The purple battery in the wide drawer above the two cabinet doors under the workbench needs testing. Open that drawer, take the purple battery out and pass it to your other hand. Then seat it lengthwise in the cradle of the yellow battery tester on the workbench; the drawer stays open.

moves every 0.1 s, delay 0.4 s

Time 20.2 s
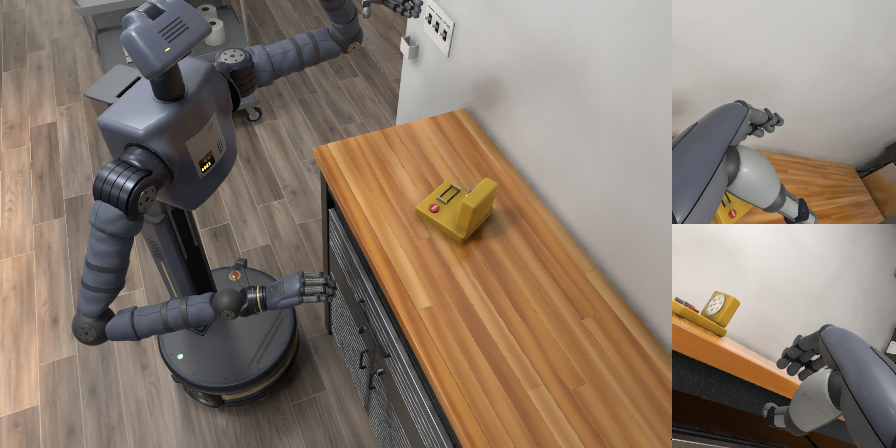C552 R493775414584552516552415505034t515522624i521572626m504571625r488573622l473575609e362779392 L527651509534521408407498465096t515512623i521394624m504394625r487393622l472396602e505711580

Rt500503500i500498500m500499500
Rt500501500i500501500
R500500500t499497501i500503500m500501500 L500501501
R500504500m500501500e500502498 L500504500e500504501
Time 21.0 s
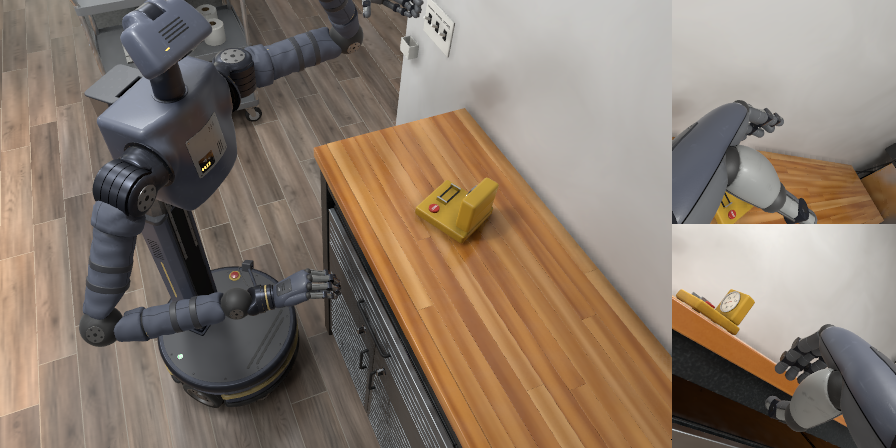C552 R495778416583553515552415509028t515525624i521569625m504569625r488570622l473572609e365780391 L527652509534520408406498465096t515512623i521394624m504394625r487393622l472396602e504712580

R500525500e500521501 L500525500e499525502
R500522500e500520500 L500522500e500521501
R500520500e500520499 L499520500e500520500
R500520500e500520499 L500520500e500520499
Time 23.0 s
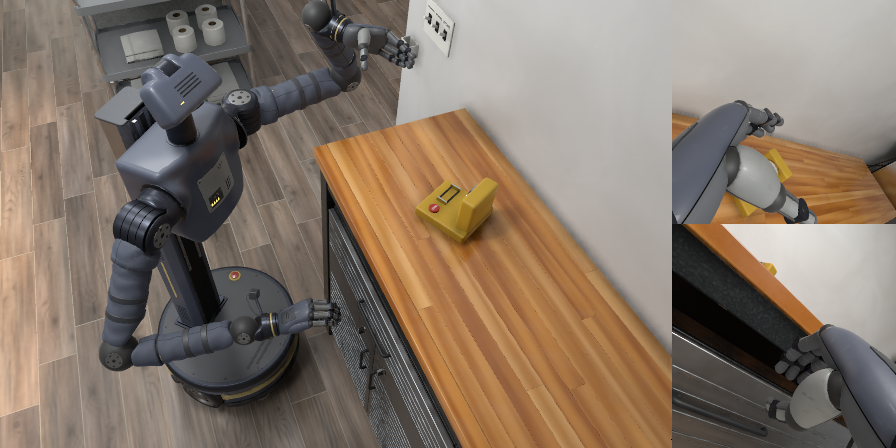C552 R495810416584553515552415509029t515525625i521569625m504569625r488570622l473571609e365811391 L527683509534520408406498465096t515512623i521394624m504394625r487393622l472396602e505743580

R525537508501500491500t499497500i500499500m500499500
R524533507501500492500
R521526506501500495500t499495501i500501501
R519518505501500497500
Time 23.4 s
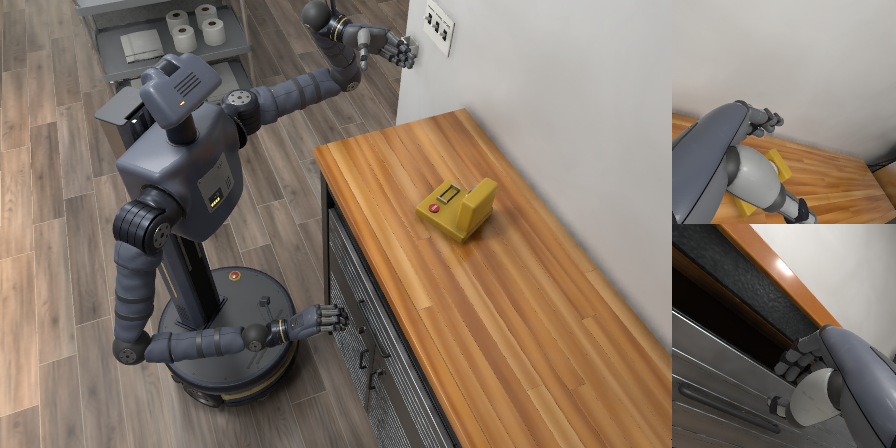C552 R503822419589543516543410508022t515530624i521567625m504568625r488568622l473570609e372819400 L527683509534520408407498465096t515512623i521394624m504394625r487393622l472396602e505743580

R518512504
R518510503500500499500
R517508503
R515507503
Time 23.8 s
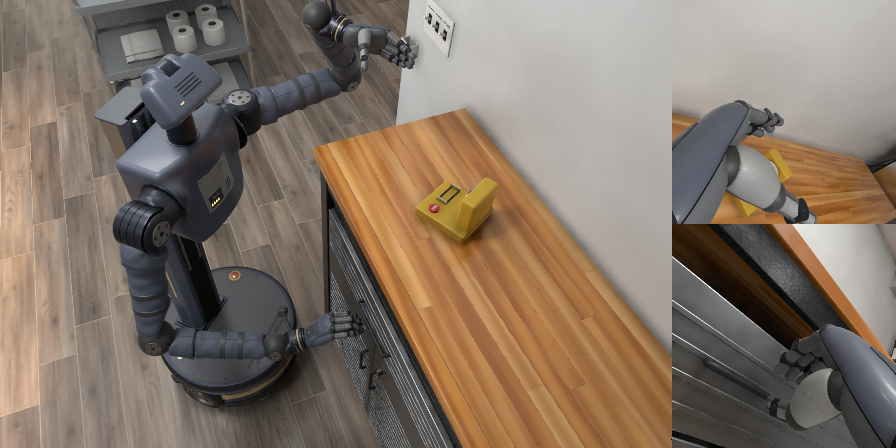C552 R513833422592535517534406506024t515527624i521567626m504567625r488567622l473570609e384824408 L527683509534520408407498465096t515512623i521394624m504394625r487393622l472396602e505743580

R509504501
R503501500
hold
Rt500504500i500496500m500496500r500496500l500496500
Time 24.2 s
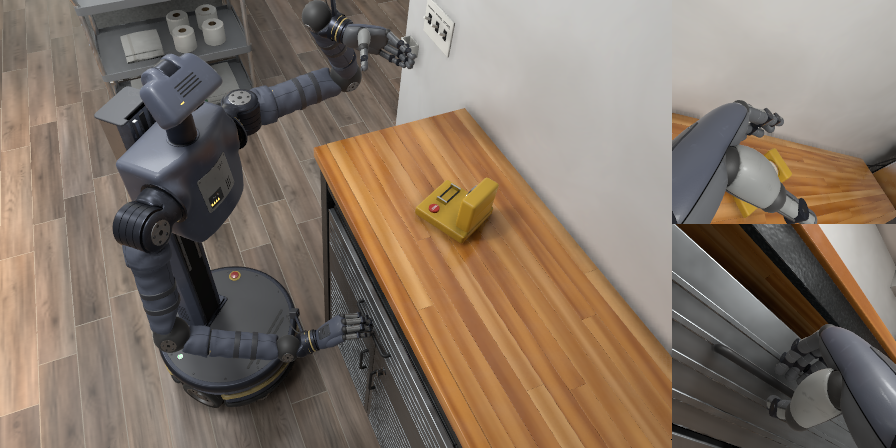C552 R520836423593534517533406506025t515527624i521567626m504567625r488567622l473570609e392825410 L527684509534520408407498465096t515512623i521394624m504394625r487393622l472396602e505743580

Ri500495500m500495500r500495500l500495500
Rt500504500i500495500r500495500l500495500
Rt500504500i500495500m500495500r500495500l500495500
Ri500495500m500495500r500495500l500495500
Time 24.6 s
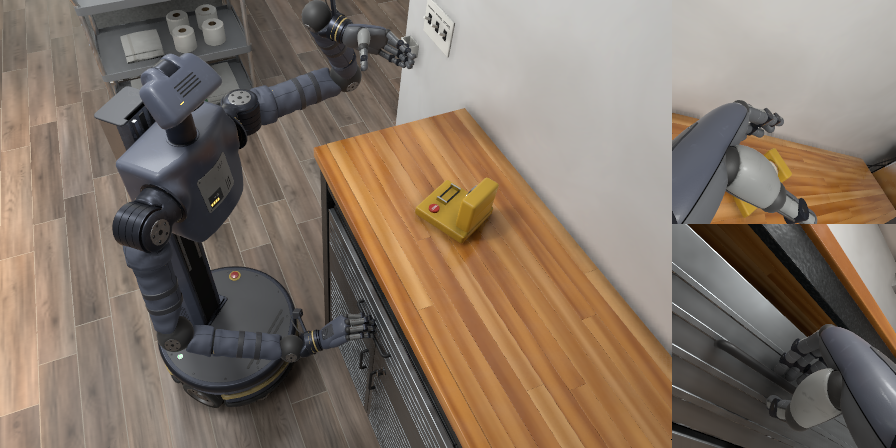C552 R521837424593534517533406506023t515527624i521565625m504566625r488567622l473569609e393825410 L527683509534520408406498465096t515512623i521394624m504394625r487393622l472396602e505744580

Rt500503500i500495500m500495500r500499500l500495500
Rt500504500i500494500m500497500l500495500
R500501500t500504500i500494500m500501500l500495500
Rt500504500l500495500
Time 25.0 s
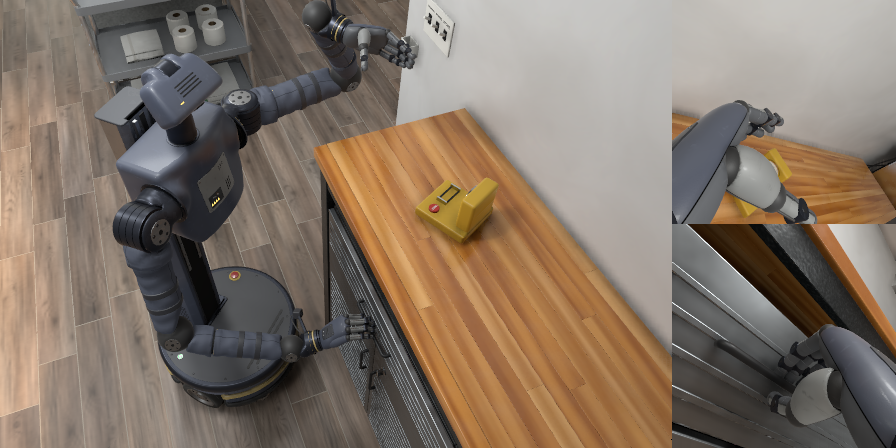C552 R521837423593534517533406506012t515533624i521559626m504560625r487561622l472562609e393825410 L527683509534520408407498465096t515512623i521394624m504394625r487393622l472396602e505744580

Rt500504500i500499499m500501499l500495500
Rt500504500
Rt500501500i500498499m500499500r500499500
Rt501513495i499487496m500495499r500497499l501498500
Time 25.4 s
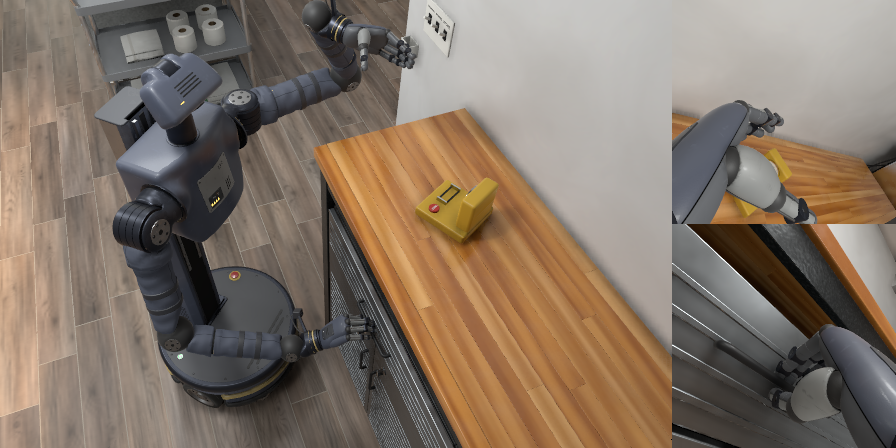C552 R521837424593534517533406506006t515537624i521555627m504560626r488561622l472556609e393825410 L527684509534520408407498465096t515512623i521394624m504394625r487393622l472396602e505744580

Rt503527487i498479492m500491497r500495498
R499500500t505537478i497474487m501488494r501493497
R495500498i497475488
R489500496
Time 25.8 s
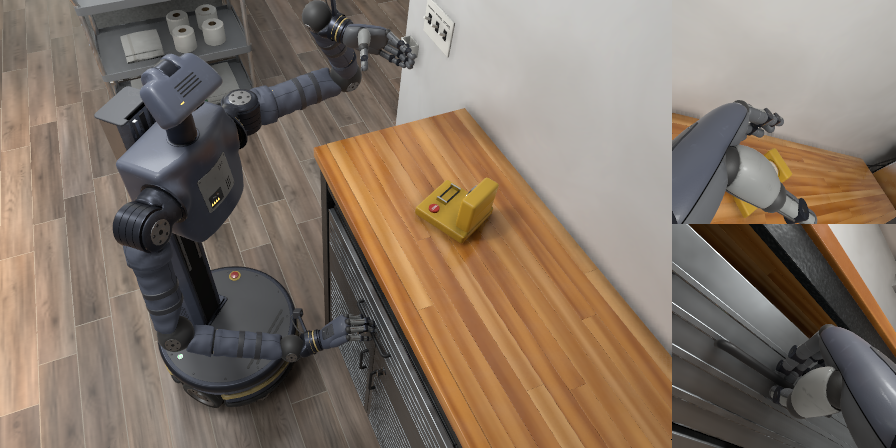C552 R521837424593534517534406506003t515539624i521555626m504560625r487562622l472553609e393825410 L527684509534520408407498465096t515512623i521394624m504394625r487393622l472396602e505744580

R481500493
R473499490t505535479r500495498
R464499487i497474487
R459499485
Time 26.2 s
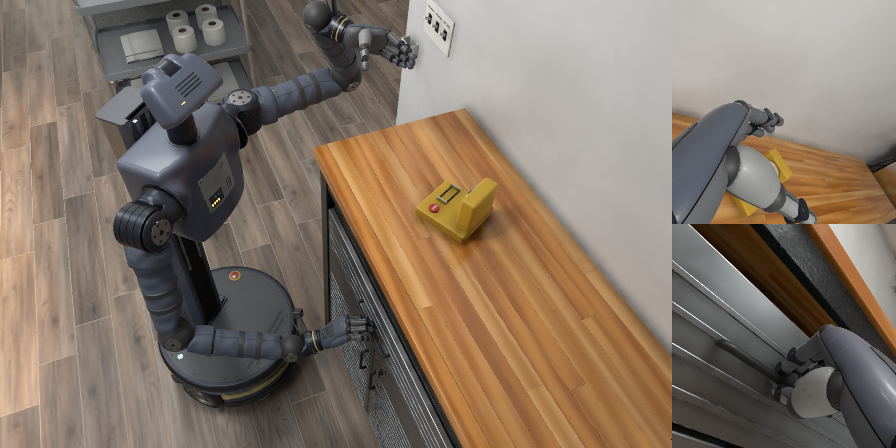C552 R521837423592534517534406506000t515542623i522554626m505558625r488561621l473551609e392825410 L528684509534520408407498465096t515512623i521394624m504394625r487393622l472396602e505744580

R457499484
R456500483
R453500482
R450500481
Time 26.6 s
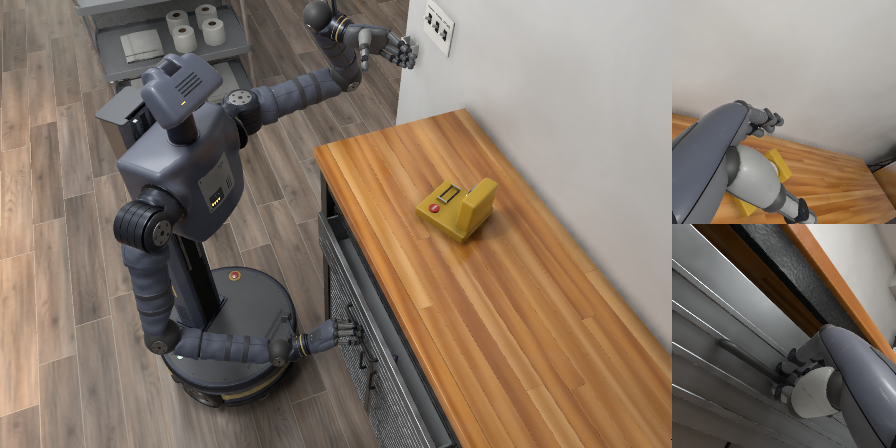C552 R508837419592534516534406506000t515542623i521553626m505557624r487561621l473551609e381823407 L527683509534520408406498465096t515512623i521394624m504394625r487393622l472396602e505744580

R448500481
R449500481
R451500481
R452500482
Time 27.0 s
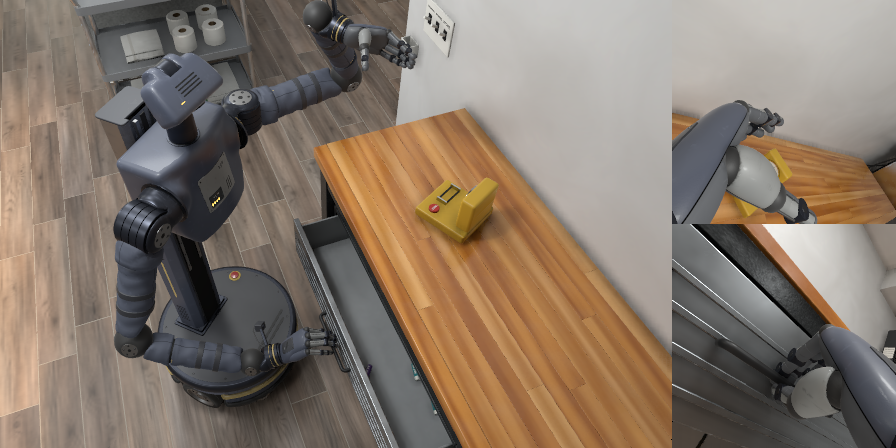C552 R490837411592534517534406506000t515542623i521553626m505557624r487561621l473551609e364818402 L528684509534520408406498465096t515512623i521394624m504394625r487393622l472396602e505744580

R456500483
R461499485
R468499488
R474500490
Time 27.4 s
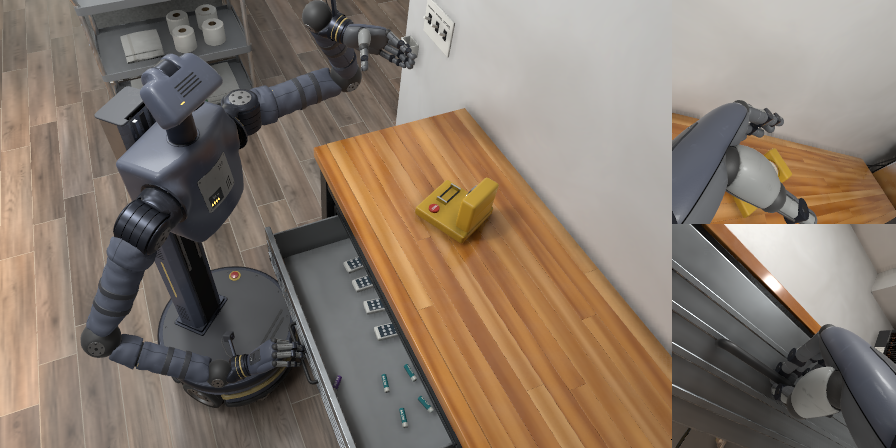C552 R467837402592534517534406506000t515542623i521553626m505557624r487561621l473551609e348809399 L528684509534520408406498465096t515512623i521394624m504394625r487393622l472396602e505744580

R480500492
R485500494t506536478i497476488m500491496r501496499
R492500497
R497499499
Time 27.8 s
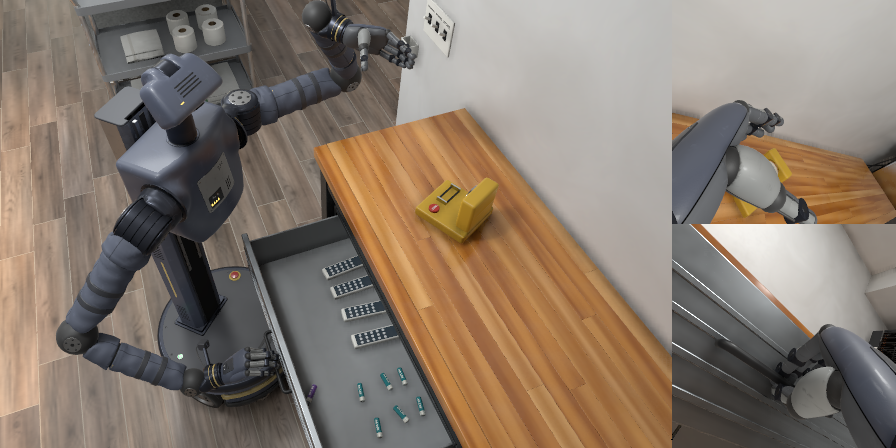C552 R454837397592534517534406506000t515542623i521553626m505557624r487561621l473551609e339801397 L528684509534520408406498465096t515512623i521394624m504394625r487393622l472396602e505744580

hold
hold
Rt504532482i497480491m500495498r500497499
Rt503525488i498487495m500494497r500496499
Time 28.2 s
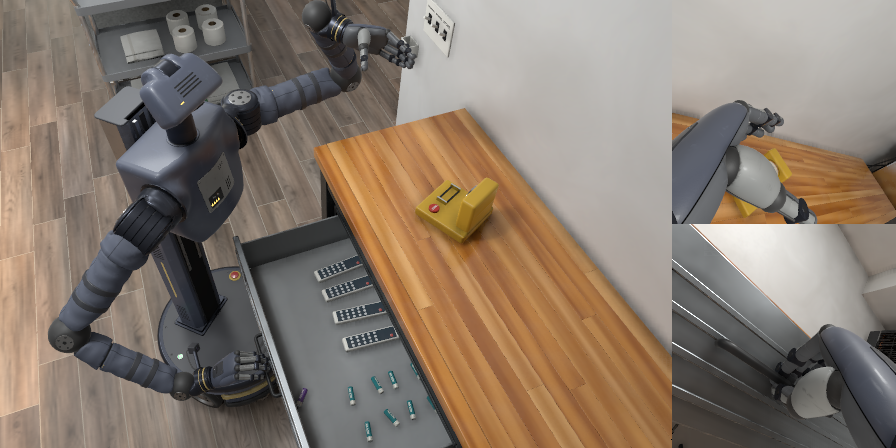C552 R451837396592534517534406506000t515542623i522553626m505557624r488561621l473551609e337799397 L528684509534520408407498465096t515512623i521394624m504394625r487393622l472396602e505744580

Rt501505499i499509502m500488484r500490492l502497498
Rt500474504i496536502m500482465r502480476l508487485
R499500500t498457502i496545500m501486455r503477455l509483465
Rt498458500r503484452l505490458
Rt501469497i497540496m501497479r501496470l499500469
Rt501482497i497521494m501499494l498505484
Ri497518494m500500495r500500498
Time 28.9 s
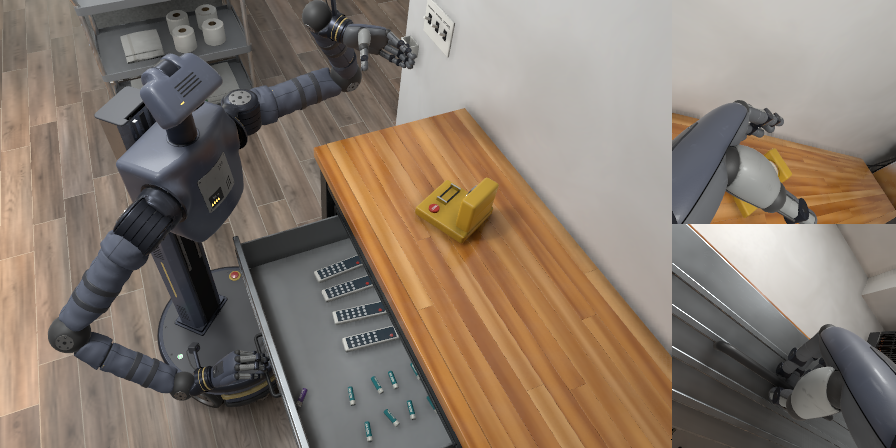C552 R450837396592534517534406507033t514513627i519579629m505543588r490539589l482535584e337798396 L527683509534520408406498465096t515512623i521394624m504394625r487393622l472396602e505744580

Ri497516494m500501496r500500498 L500500501
R501498498t500503501i499498500r500501497
R500491487499502503500t500511501i500486503l500500499
R498482474498504505500t500515501i501484504
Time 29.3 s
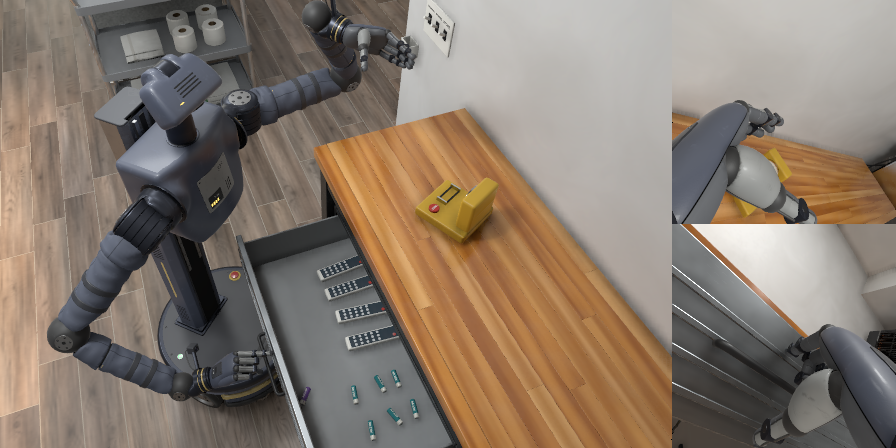C552 R451837396593534517533406506069t515489624i515605624m506542577r490539569l479539561e337799397 L527684509534520408406498465096t515512623i521394624m504394625r487393622l472396602e505744580

R497474464498505507500t500512499i501488501
R498469459498506508500t501508495i501488493
R501467458498506508500t500509489i500488489
R504468458498506507500t501511484i501488483
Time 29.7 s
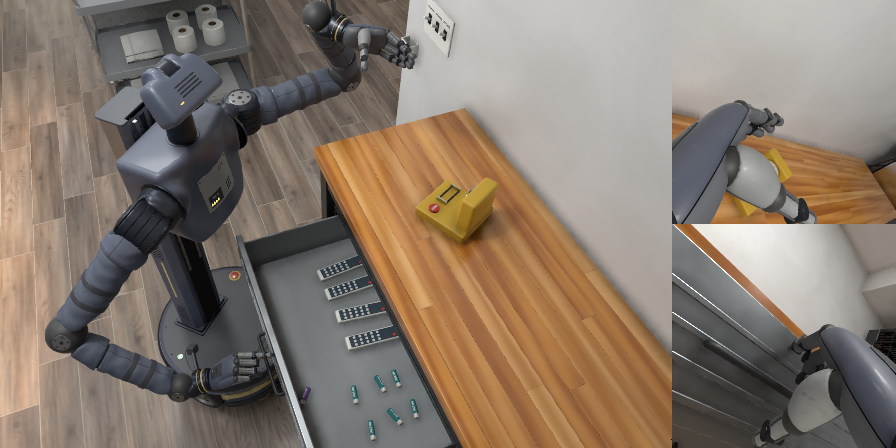C552 R451832389591538513538408506054t515501625i514596625m506544574r490540566l479539560e335795394 L527684509534520408407498465096t515512623i521394624m504394625r487393622l472396602e505744580

R509468459499506506500t500509487i501490488
R514467460499506505500t501511491i501490493
R520468463500506503500t501511496i501490498
R526469466501505502500t501506499i501495500
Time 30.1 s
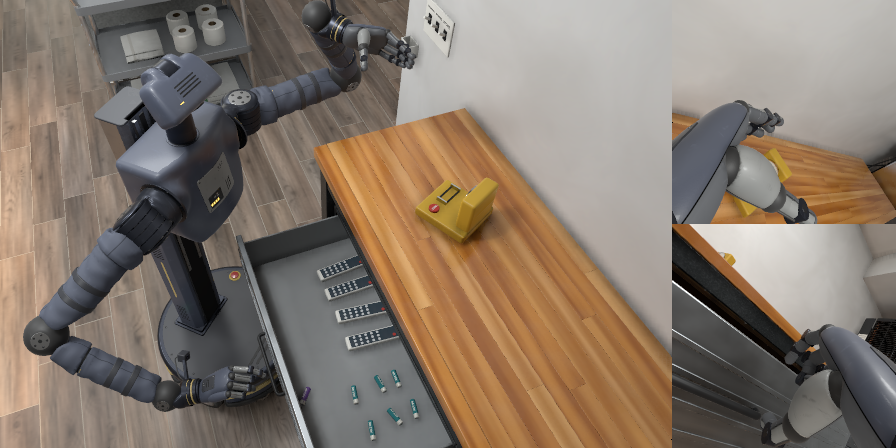C552 R451820373588548505548412506036t516512615i515581615m506544574r490540566l479539560e332782386 L527684509534520408406498465096t515512623i521394624m504394625r487393622l472396602e505744580

R533471470502505502500i501496500
R539473475503505503500i500498500
R542477482504505504500
R544481487504504505500t500503500
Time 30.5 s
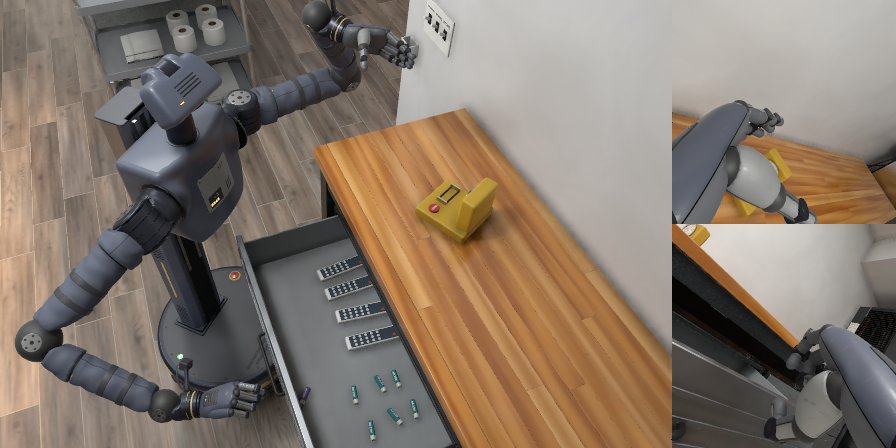C552 R461805355585553499553415501018t517524606i517570608m506544574r490540566l479539560e336775378 L527683509534520408407498465096t515512623i521394624m504394625r487393622l472396602e505744580

R540485493504503506500t500502499i500497499r500500499
R535489498504503507500t500501500i500499500r499500500
R532492501503502508500t500502499i500498499
R531493503503502508500t501501500i500501500
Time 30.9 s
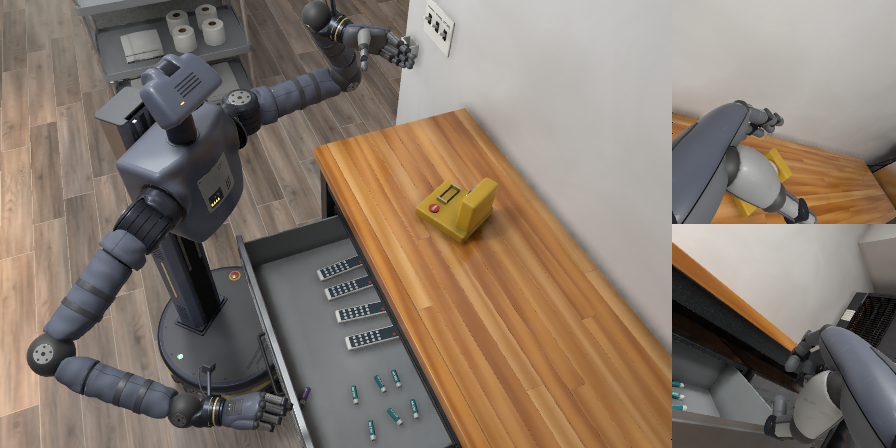C552 R479796348581559497559419493016t517524607i517568608m506544574r490540566l479539560e349773369 L527684509534520408407498464096t515512623i521394624m504394625r487393622l472396602e505744580

R527496505503502509500
R525498507503501510500
R523498507503501510500r501500500e526488490
R523498508502502512500e527496493
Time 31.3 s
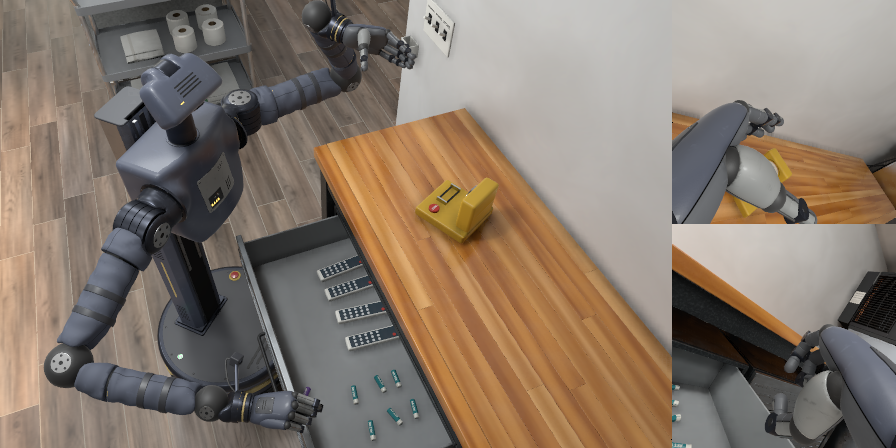C552 R491793348574567497566426487014t517526606i517566607m506544574r490540566l479539559e361770362 L527683509534520408407498464096t515512623i521394624m504394625r487393622l472396602e505743580

R524500512501502516500e532500494
R522501515500501518500
R519503517500501519500
R514506518499501519500
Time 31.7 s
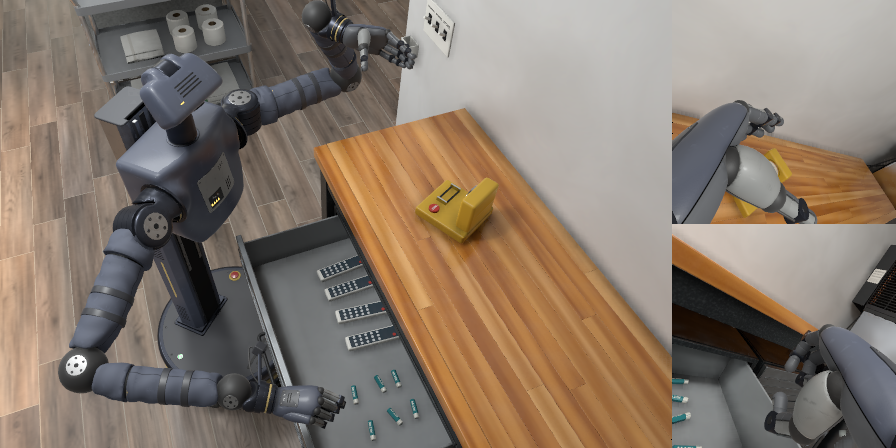C552 R501793351560580498578440482014t518526606i517567607m506544574r490540566l479539559e372766359 L527683509534520408407498465096t515512623i521394624m504394625r487393622l472396602e505744580

R511507518498501518500
R507510518497502518500
R503512519496502519500
R500515520495501519500
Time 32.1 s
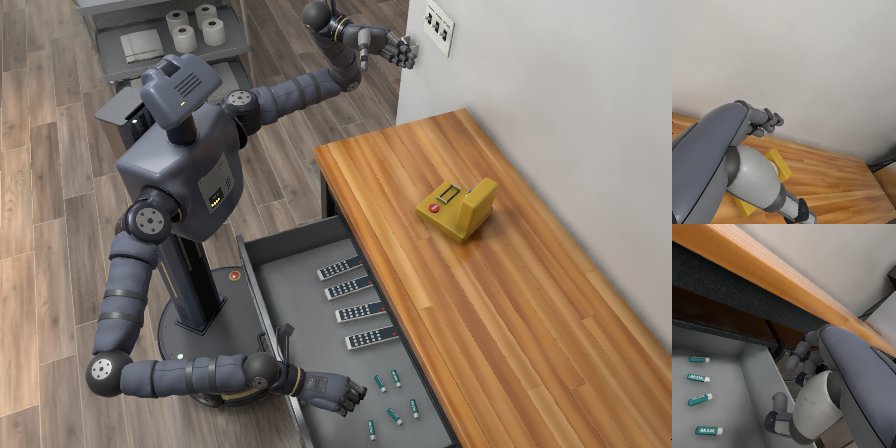C552 R508796359536593497591464482014t518526606i517567607m506544574r491540566l479539559e387767358 L527684509534520408407498465096t515512623i521394624m504394625r487393622l472396602e505744580

R498517521494501518500
R494521522492502517500
R489525524490501516500
R484529525489501515500
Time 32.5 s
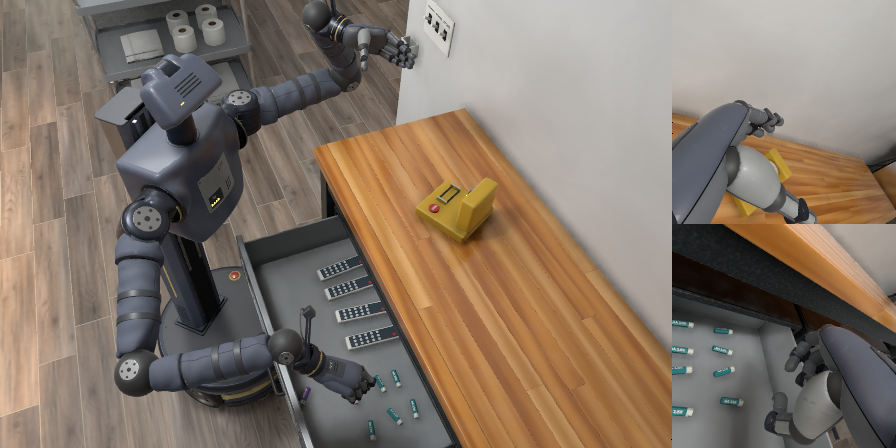C552 R508802367510599490598488481014t518526606i517567607m506544574r491540566l479539559e400768359 L527684509534520408407498465096t515512623i521394624m504394625r487393622l472396602e505744580

R481532525488502515500
R478534525486502513500
R475535525485502511500
R472536525484502509500e512512509
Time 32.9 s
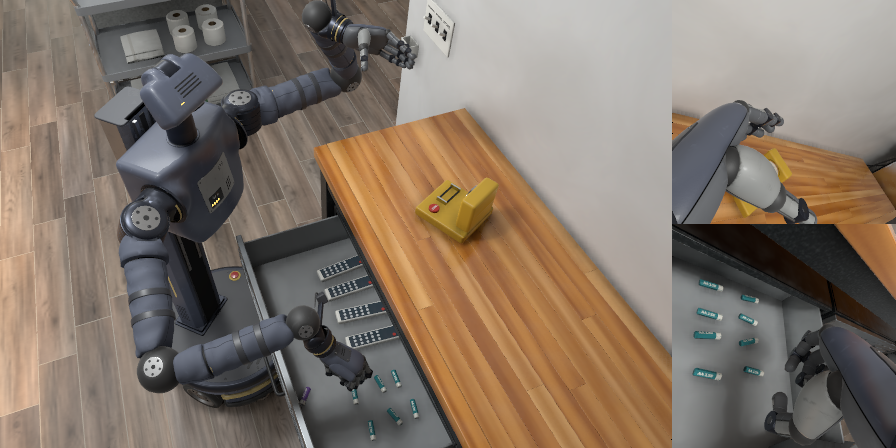C552 R503811375490597477598506480014t518526606i517567607m506544574r491540566l479539559e409771362 L527684509534520408407498465096t515512623i521394624m504394625r487393622l472396602e505744580

R471536525484502508500e514512511
R474532521485502506500e513514512
R478526517488502504500
R486516511492501503500
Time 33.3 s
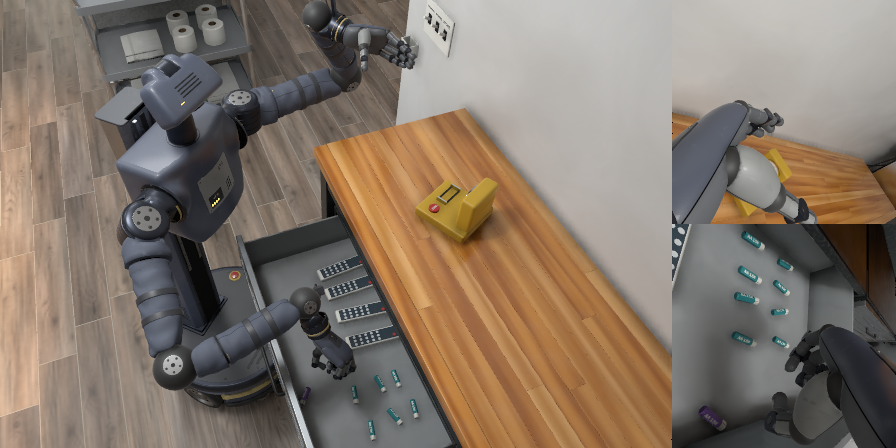C552 R490827386472585455595517473014t518526606i517567607m506544574r491540566l479539559e414776366 L527684509534520408407498465096t515512623i521394624m504394625r487393622l472396602e505744580

R494506505
hold
hold
hold
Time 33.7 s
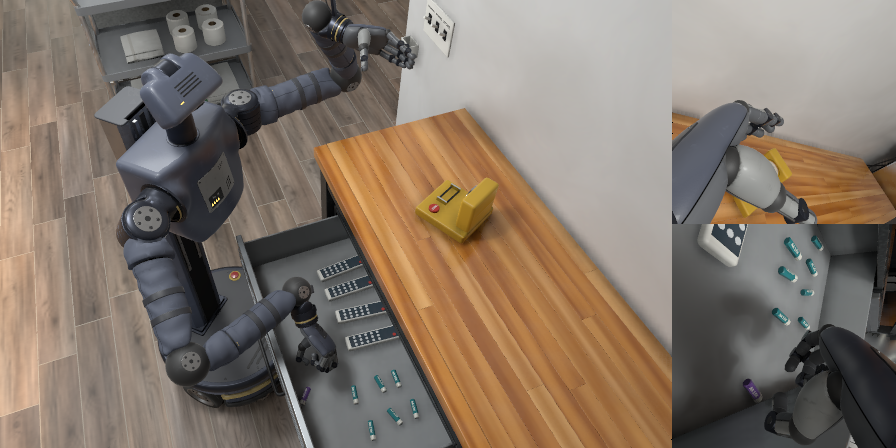C552 R482836391467575443593517469014t518526606i517567607m506544574r491540566l479539559e418782370 L527684509534520408406498465096t515512623i521394624m504394625r487393622l472396602e505744580

Re503493498
R500500500e508484496
Re511478495
Re512477496
Re512477497
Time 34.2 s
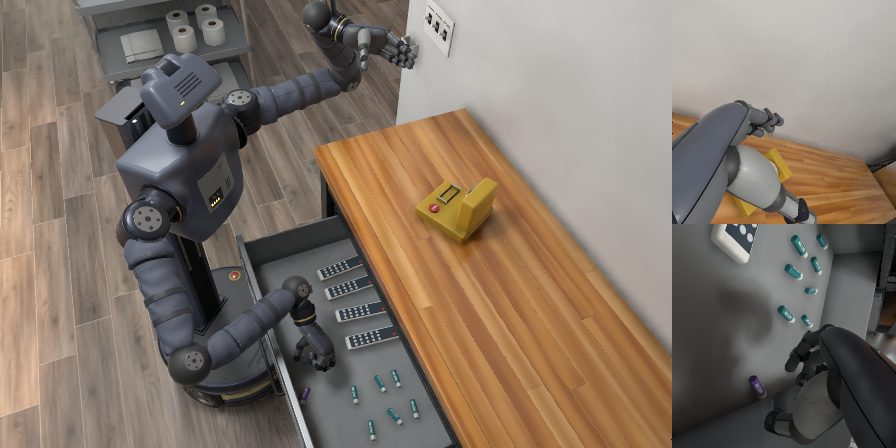C552 R482836391467575443593518469014t518526606i517567607m506544574r491540566l479539559e419781370 L527684509534520408407498465096t515512623i521394624m504394625r487393622l472396602e505744580

R500500500e509482498
Re505491500
hold
hold
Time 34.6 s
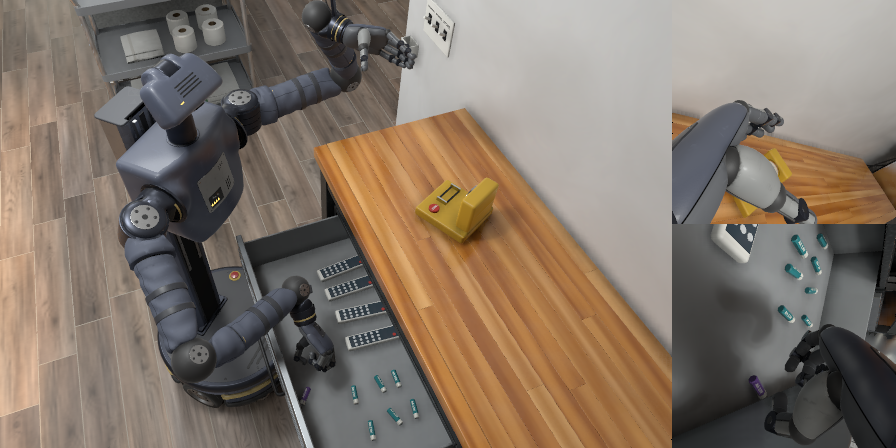C552 R482836391467575443593518469014t518526606i517567607m506544574r491540566l479539559e424772368 L527684509534520408407498465096t515512623i521394624m504394625r487393622l472396602e505744580

hold
hold
Li498500500m500512501r500507501l500501500
Li496500500m500543488r500533498l502518507
Li495500500m501559464r502562474l505549500
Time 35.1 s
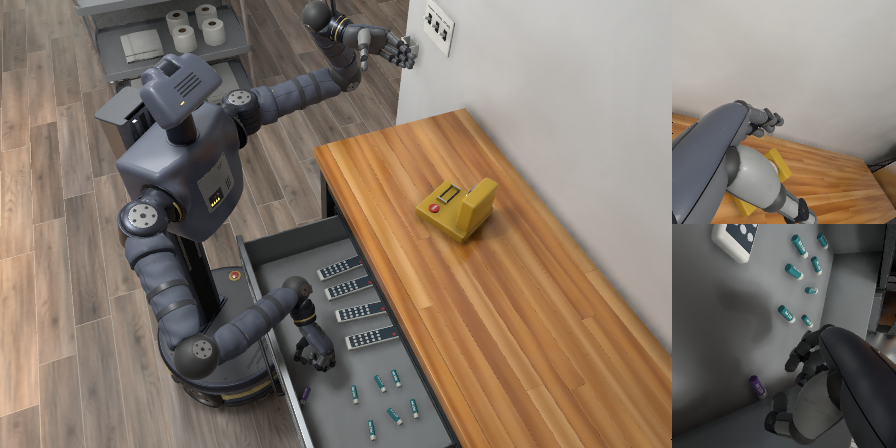C552 R482836391467575443593518468014t518526606i517567607m506544574r491540566l479539559e425769368 L527684509534520408406498465096t515512623i521394624m504394625r487393622l472396602e505744580

Lm502546454r502556453l507563475
Li498500500m502522464r503533451l505546453
Lm501505484l503519460
Lm501502493r500501490l500501479
Lm500500495l501500496
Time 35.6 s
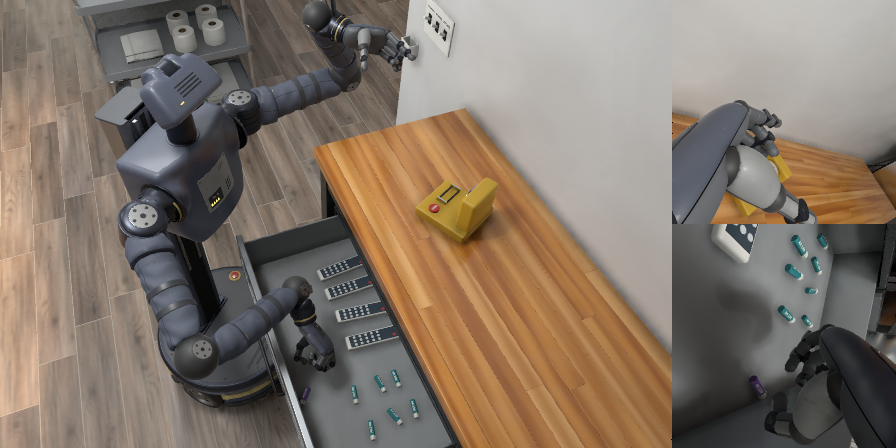C552 R482836391467575443593518468014t518526606i517567607m506544574r491540566l479539559e425769368 L527684509534520408407498465074t515512623i516395624m505451594r488452599l475443603e505744580

R499504496 Lr500500498l501500498
R497512489500501500500 Ll501500498
R496519483 Lr500500498
R495523480500501500500 Lr500500498
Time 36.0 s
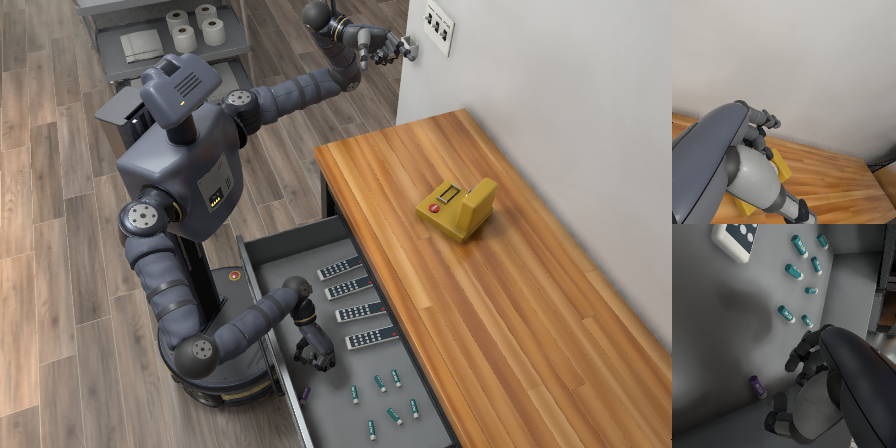C552 R482836391467575443593518468014t518526606i517567607m506544574r491540566l479539559e425769368 L527684509534520408407498465072t515512623i516395624m506456576r490460570l478462562e505744580

R495522481500501499500 Ll500499499
R496518487 Lr500500498
R496514491
R496512494
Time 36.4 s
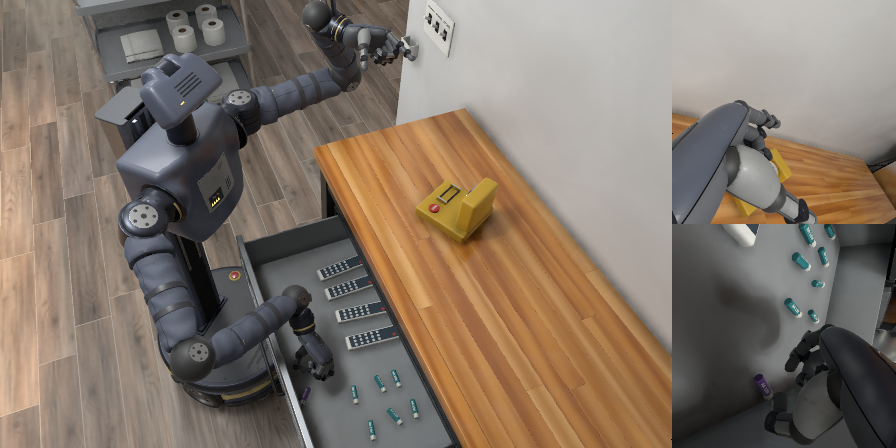C552 R480843385466575444593518467014t518526606i517567607m506544574r491540566l479539559e421772367 L527684509534520408406498465072t515512623i516395624m506456574r490460568l479462561e505744580

R497509496
R499504498500500500500
R500501499
hold
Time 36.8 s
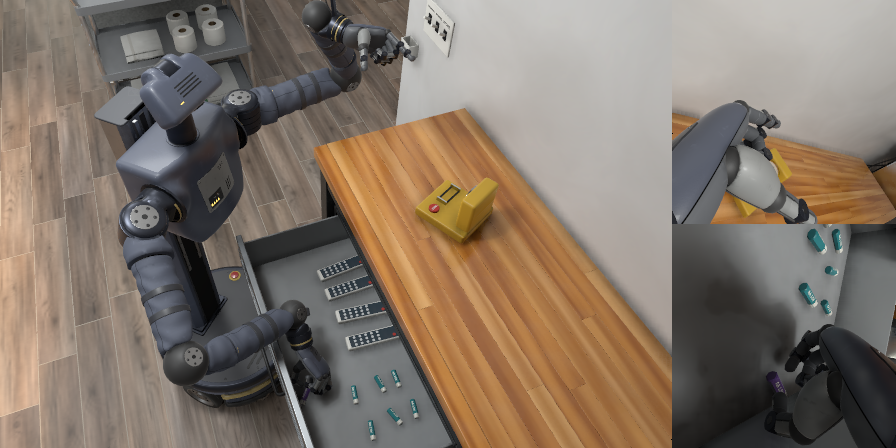C552 R478851380466576444593517467014t518526606i517567607m506544574r491540566l479539559e418774366 L527684509534520408407498465072t515512623i516395624m506456574r490460566l479461560e505744580

Rt500505500i501496500
hold
Ri500495500
Ri500496500
Rt500501500i500496500
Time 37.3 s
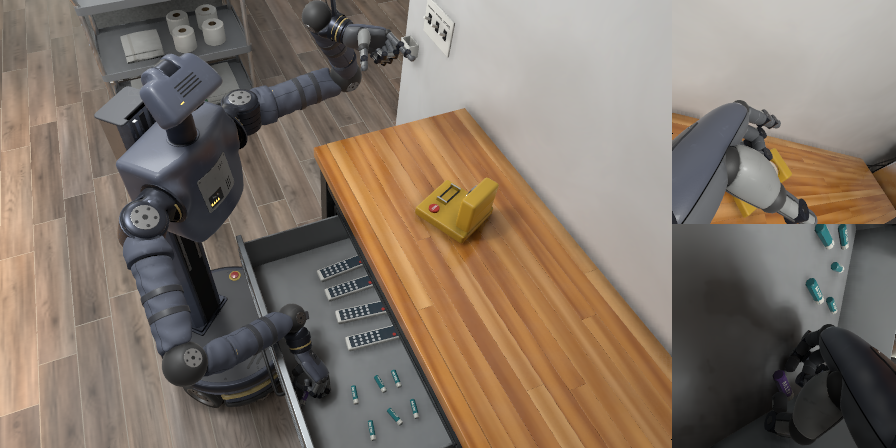C552 R478851380466575444593517467013t518527606i518567607m506544574r491540566l479539559e418774366 L527684509534520408407498465072t515512623i516395624m506456574r490460566l479461560e505744580

Rt500501500i501495500
Rt500503500
Rt500503500i501495500
Rt500504500i500495500
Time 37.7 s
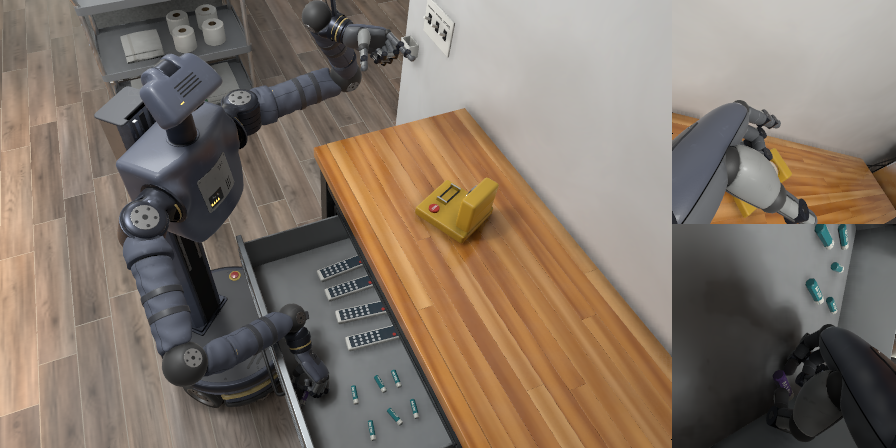C552 R478851380466575444593517467006t518531606i518562608m506544574r491540566l479539559e418774366 L527684509534520408407498465072t515512623i516395624m506456574r490460566l479461560e505744580

Rt500499500i499500500
Rt500502498i500498498m500500499r499500499
Rt501504497i501496497m500500497r500500497l500500498
Rt501506497i501495497
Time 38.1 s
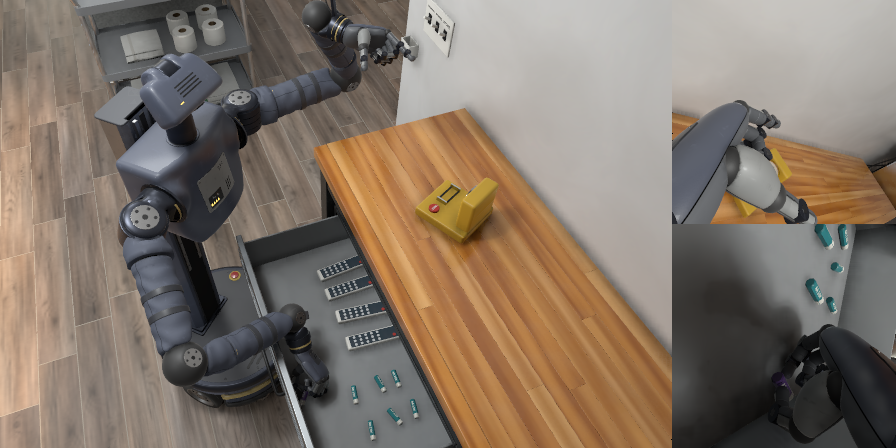C552 R478851380466575444593517467002t518533607i519557608m506544574r491540566l479539559e418774366 L527684509534520408407498465072t515512623i516395624m506456574r490460566l479461560e505744580

Rm500500497r500500497l501500497
Rt500506497i501494497m500500497r500500497l501501497
Rm500500497r500500497
Rm500500497r500500497l500500498
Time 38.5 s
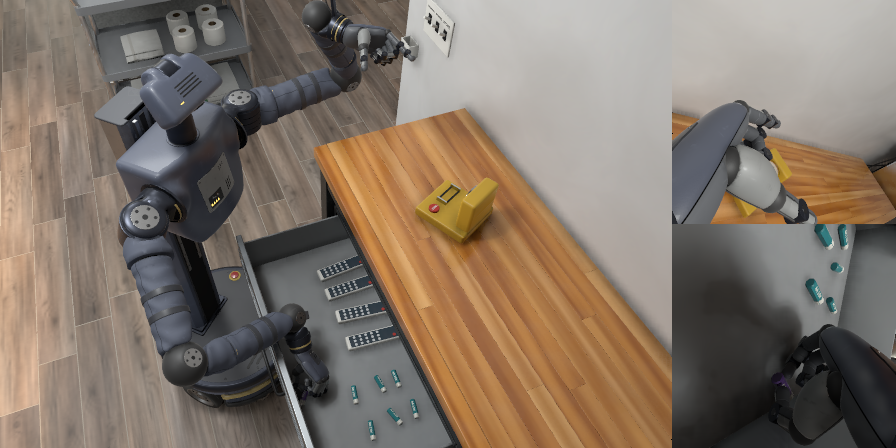C552 R478851380466575444593517467002t518534606i519557608m506544572r490540564l479539558e418774366 L527684509534520408407498465072t515512623i516395624m506456574r490460566l479461560e505744580

Rm500500497r500500497l500500498
hold
R500496501m500500497r500501497l500501498e504495500 L502500493501500498500t500493501i499507501
R502487503 L507500479503500494500t500488501i499511501
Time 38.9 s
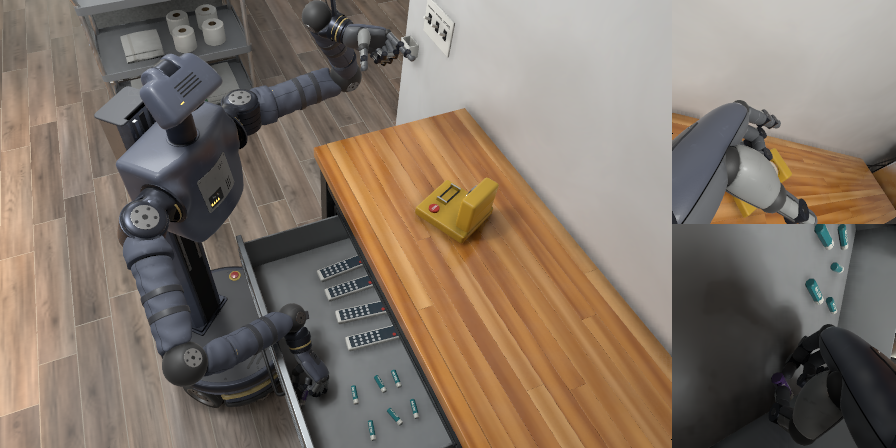C552 R478851380466575444593517467002t517534606i518557608m506544568r491540560l479539555e418774366 L527684509534520408407498465072t515512623i516395624m506456574r490460566l479461560e505744580

R503481507m500500497l500501498 L511500465505500490500t500488501i500512501
R502481513500498501500 L514501455506500487500t500489498i500513493
R502485523500495503500m500501498r499501499l500501499 L514502451507501486500t500489492i500513487
R501492536500491504500 L515503450508502486500t500487484i501513483
R500496546501488505500 L516503451508503486500t500489484i501510488
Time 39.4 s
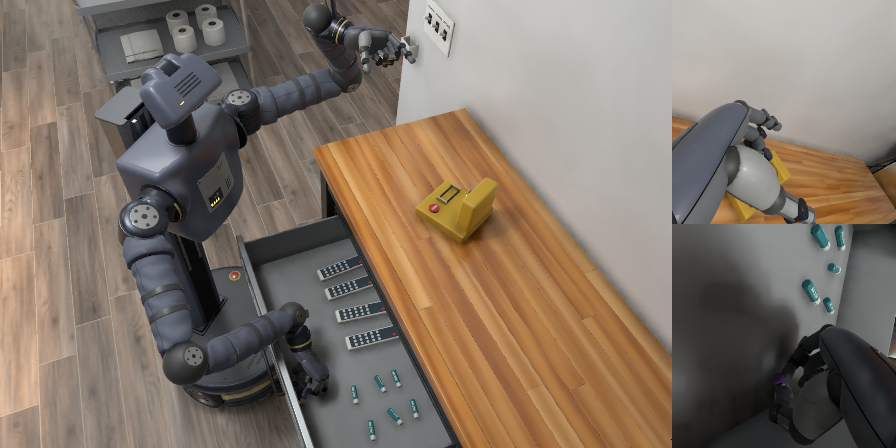C552 R479848381466575444593517467002t518534606i518557608m506544565r491541557l479540552e419772366 L529684503535521409407504465059t515504624i515404625m506456574r490460566l479461560e507743575

R498498551501486506500r500502499e524505515 L517502452508504486500t501489489i502510495
R498498552502486506500e525505517 L517503453508505486500t501488496i501509499
R498497551502485506500e524505518 L517504453509506487500t500495498i500504498m500500499r500499499l500500499
R496496551503485506500e523505519 L516506455509508488500t500500499i500502500m500501500r500499500l501500500
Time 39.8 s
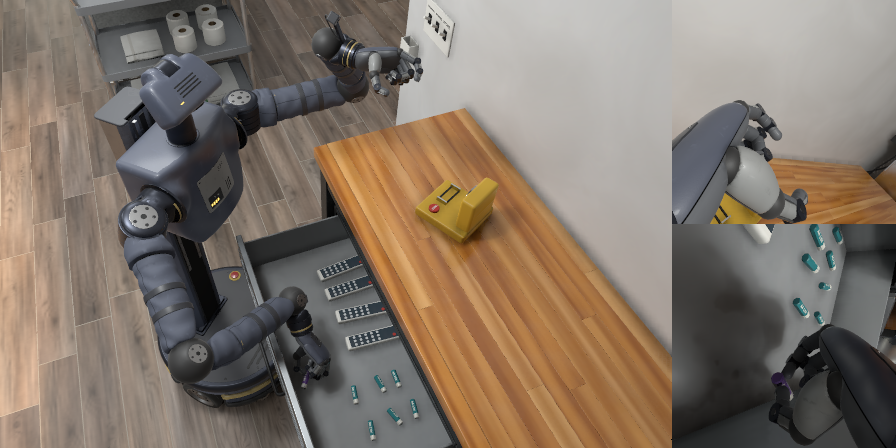C552 R479842395469574440595522478002t518534606i518557608m506545563r490541556l478541551e425772369 L537685480538525411409530470032t516486611i516422609m506456574r490460566l479461560e511744563

R495495551504486506500e523505521 L514507458509510488500t500500499i500502500
R495493551504486506500e523504522 L514509460509511489500t501499500i500502501m500500501
R496490550505485506500e522502522 L514509462508512490500
R496487549505485505500e521500521 L513510465508513491500t500497500i500504499m500500499
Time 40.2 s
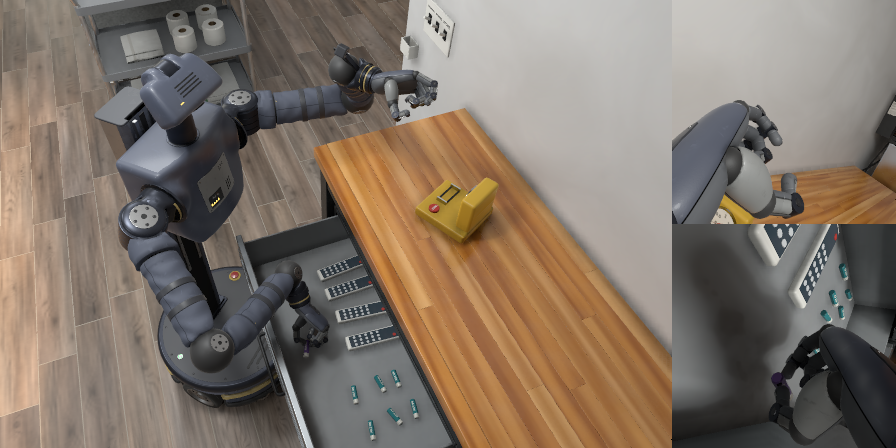C552 R479841414475573437595530497002t518534606i518557608m506545563r490543556l478541551e435774377 L544686462536530411414548481019t516477606i517430607m506456574r490460566l479461559e513745553

R495484548506486505500e520499522 L510512469508514491500t501489497i502511495m500500497r500500497l500500498
R495481547506486505500 L506514472508514492500t500499500i500501500m500500499r500501500l499500500
R496477545507485505500 L503515475508514493500t500500501i499496501m500500501
R497473543507485504500 L500517478508515494500r500500501l500500501
